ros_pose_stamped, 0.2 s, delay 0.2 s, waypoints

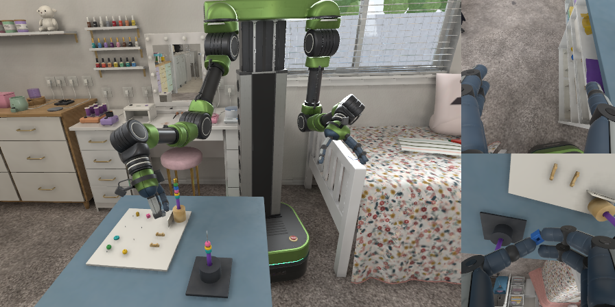R 655 -467 874, -5 27 -96, -99 -12 2, 3, tips 0 -11 129, 12 12 131, -12 7 130. L 509 141 920, 75 -13 -64, -18 -98 0, 126, tips 0 75 145, 12 -74 147, -12 -74 147. Camera 1308 -350 1333, -91 11 -40, 13 99 -3
right_pose: {position: {x: 0.6553, y: -0.4675, z: 0.8741}, orientation: {x: -0.739, y: 0.659, z: 0.110, w: 0.083}}
right_gripper: {position: 0.0032}
right_thumb: {thumb_x: 0.0000, thumb_y: -0.0112, thumb_z: 0.1290}
right_index: {index_x: 0.0115, index_y: 0.0118, index_z: 0.1309}
right_middle: {middle_x: -0.0115, middle_y: 0.0065, middle_z: 0.1300}
left_pose: {position: {x: 0.5094, y: 0.1406, z: 0.9196}, orientation: {x: 0.903, y: -0.080, z: 0.421, w: 0.037}}
left_gripper: {position: 0.1261}
left_thumb: {thumb_x: 0.0000, thumb_y: 0.0752, thumb_z: 0.1454}
left_index: {index_x: 0.0115, index_y: -0.0741, index_z: 0.1465}
left_middle: {middle_x: -0.0115, middle_y: -0.0741, middle_z: 0.1465}

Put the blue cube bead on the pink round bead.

right_pose: {position: {x: 0.7019, y: -0.4166, z: 0.8940}, orientation: {x: -0.734, y: 0.665, z: 0.109, w: 0.084}}
right_gripper: {position: 0.0005}
right_thumb: {thumb_x: 0.0000, thumb_y: -0.0096, thumb_z: 0.1284}
right_index: {index_x: 0.0115, index_y: 0.0088, index_z: 0.1296}
right_middle: {middle_x: -0.0115, middle_y: 0.0066, middle_z: 0.1299}
left_pose: {position: {x: 0.5090, y: 0.1413, z: 0.9192}, orientation: {x: 0.902, y: -0.080, z: 0.423, w: 0.036}}
